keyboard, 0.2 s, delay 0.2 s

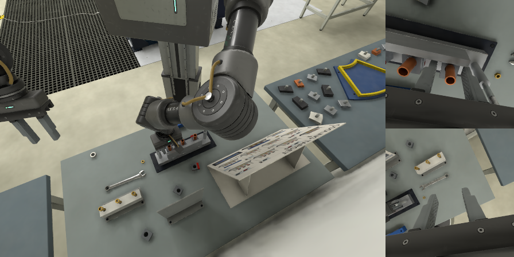R -404 401 228, 7 94 -34, -98 0 -19, 42. L -106 672 320, 0 100 0, -90 0 -43, 42. Base. Camera 741, -1 85 53, 100 1 0

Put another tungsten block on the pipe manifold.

R> d26 f20 s5 q2 L> d4 r29 s1 e1
